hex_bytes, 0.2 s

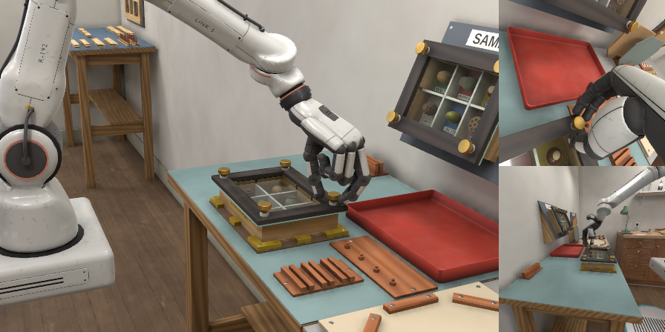R 173 462 1160, -2 100 -1, 91 1 -41, 31, tips 21 40 177, 34 93 178, 9 93 177, -14 57 94, -30 56 84. Base. Camera 555, 0 33 94, 100 -1 0

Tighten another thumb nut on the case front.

8028037FB7F58006EBC5A800800800800800800800800800800800800800800800800800800
